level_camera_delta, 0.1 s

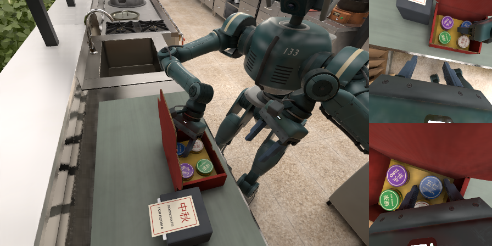R -2 536 431, -32 89 -34, -72 0 69, 65. L 213 410 338, -41 91 -10, -24 0 97, 65. Base. Camera 588, 3 69 72, 100 -4 0

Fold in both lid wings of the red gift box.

R500480500 B500500500
